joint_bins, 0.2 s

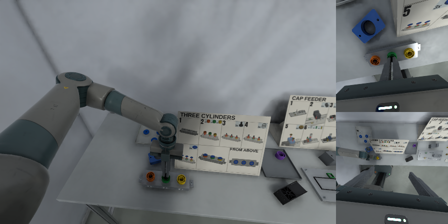R joints 145 29 -100 79 -45 115 -124, 488 -190 704, 0 0 -100, 0 -100 0, 128. L joints 86 28 -111 118 89 -70 92, 422 91 76, -22 -1 -97, 5 -100 0, 7. Torso joints 829. Base. Camera 138 18 701, 73 16 -66, 22 -98 0

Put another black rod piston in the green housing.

128 128 128 128 128 128 128 255 127 128 128 126 127 128 127 0 128 128 128 128
